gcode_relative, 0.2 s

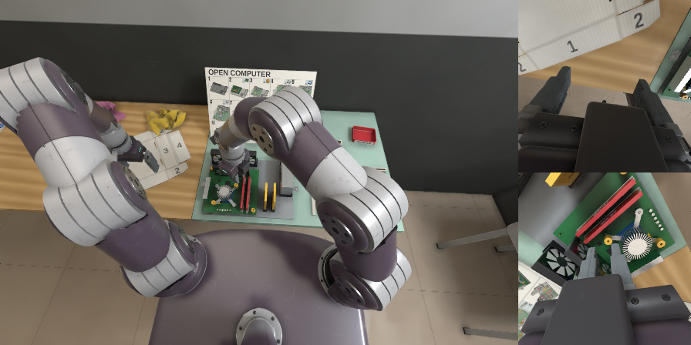R 369 99 115, 0 -2 -100, -86 52 0, 21. L 369 426 152, 1 0 -100, 0 -100 0, 94. Base. Camera 7 6 808, 48 2 -88, 5 -100 0

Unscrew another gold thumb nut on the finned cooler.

T1 G91 G1 X0.9 Y8.3 Z-26.4 A0.0 B0.1 C-2.7 S20.7
T2 G91 G1 X0.0 Y0.3 Z-0.1
